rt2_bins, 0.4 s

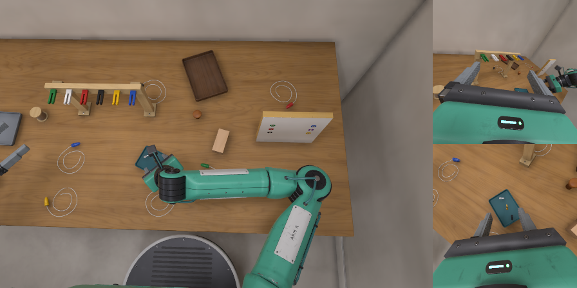R 490 19 909, 46 41 -79, 67 -74 0, 60. L 512 375 1087, 77 -63 -11, -60 -77 21, 110. Base. Camera 262 -207 1855, 30 4 -95, 3 -100 -3

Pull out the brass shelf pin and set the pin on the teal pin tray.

0 126 126 135 128 128 128 117 128 128 128 128 128 128 0 128 128 128
